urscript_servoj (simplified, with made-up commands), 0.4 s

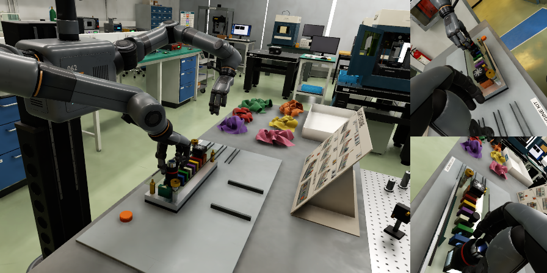R joints 91 72 -94 123 105 -35 -16, 502 -64 122, 1 0 -100, 24 97 0, 46, tips 17 16 124, 26 78 124, 6 77 124, -13 40 66. L joints 79 106 -78 115 139 -64 -64, 466 319 190, 0 0 -100, -18 98 0, 38, tips 17 -19 123, 26 -74 124, 6 -74 125, -13 -40 67. Torso joints 655. Base. Camera 888 -692 545, -38 83 -40, 89 44 7
right: servoj([1.5909, 1.2592, -1.6450, 2.1409, 1.8337, -0.6082, -0.2758])
right: rq_move(134)
right: set_thumb([0.017, 0.016, 0.124])
right: set_index([0.026, 0.078, 0.124])
right: set_middle([0.006, 0.077, 0.124])
right: set_ring([-0.013, 0.040, 0.066])
left: servoj([1.3771, 1.8493, -1.3637, 2.0003, 2.4229, -1.1186, -1.1228])
left: rq_move(155)
left: set_thumb([0.017, -0.019, 0.123])
left: set_index([0.026, -0.074, 0.124])
left: set_middle([0.006, -0.074, 0.125])
left: set_ring([-0.013, -0.040, 0.067])
set_torso([0.655])
set_base([0.000, 0.000, 0.0000])

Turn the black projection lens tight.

right: servoj([1.4231, 1.0735, -1.3624, 1.8237, 2.2238, -1.0942, -1.1102])
right: rq_move(167)
right: set_thumb([0.017, 0.022, 0.124])
right: set_index([0.026, 0.071, 0.124])
right: set_middle([0.006, 0.070, 0.124])
left: servoj([1.3773, 1.8514, -1.3634, 2.0017, 2.4241, -1.1193, -1.1233])
set_base([0.000, 0.000, -0.0002])
